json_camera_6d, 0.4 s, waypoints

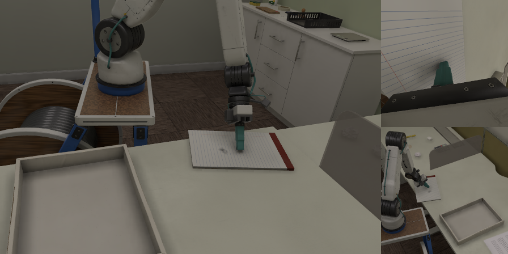R 154 60 1008, 1 100 -8, 16 -8 -98, 0. Camera 574, 8 -86 -51
{"arm": {"position": [0.154, 0.060, 1.008], "rotation": [0.988, 0.004, 0.156, 0.156, -0.083, -0.984], "gripper": 0.000}}

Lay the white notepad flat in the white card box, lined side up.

{"arm": {"position": [0.150, 0.034, 1.063], "rotation": [0.966, -0.055, 0.254, 0.250, -0.068, -0.966], "gripper": 0.000}}
